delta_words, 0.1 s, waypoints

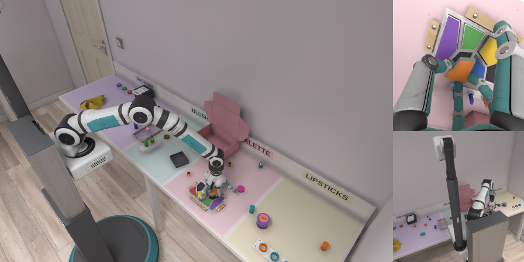R 70 1162 883, -1 100 1, -27 -1 96, 32, tips 0 -24 146, 89 -29 145, 15 20 146, -14 19 146, -98 -32 142. Base. Camera 1213, -2 65 76, 100 2 0

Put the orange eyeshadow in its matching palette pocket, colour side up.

R down 9 near 1 tipaway 0 close 15t500510495i501500499m493492495r506494496l497499497 B500500500
